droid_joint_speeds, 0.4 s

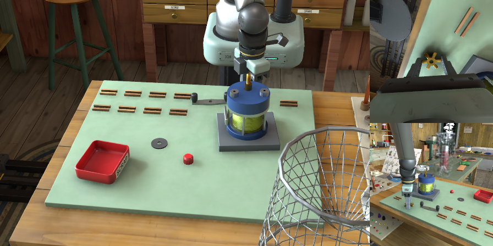R joints 23 23 36 128 -23 36 -92, 423 59 30, 0 0 -100, 85 53 0, 52. Torso joints 436. Base. Camera 1685 81 855, -79 -13 -59, -14 99 -3

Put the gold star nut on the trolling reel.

[0.26, -0.24, 0.27, -0.16, 0.27, 0.36, -0.53, 0.65, 0.000, 0.000, 0.000, 0.000]
